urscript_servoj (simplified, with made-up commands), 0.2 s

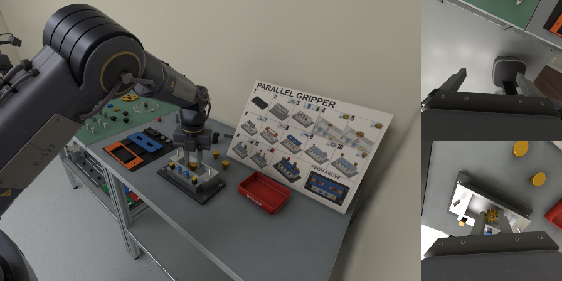R joints 10 46 2 72 -24 61 -14, 574 -310 60, 0 0 -100, 29 -96 0, 27. L joints -1 12 -3 94 -20 74 3, 434 297 230, 0 0 -100, 0 -100 0, 110. Torso joints 527. Base. Camera 93 -574 494, 78 33 -53, 41 -91 4
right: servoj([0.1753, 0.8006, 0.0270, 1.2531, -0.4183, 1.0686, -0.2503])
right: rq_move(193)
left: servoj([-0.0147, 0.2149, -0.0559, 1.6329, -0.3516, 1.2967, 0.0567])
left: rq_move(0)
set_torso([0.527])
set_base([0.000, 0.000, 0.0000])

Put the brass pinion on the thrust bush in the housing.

right: servoj([0.1778, 0.8083, 0.0254, 1.2550, -0.4196, 1.0589, -0.2497])
right: rq_move(254)
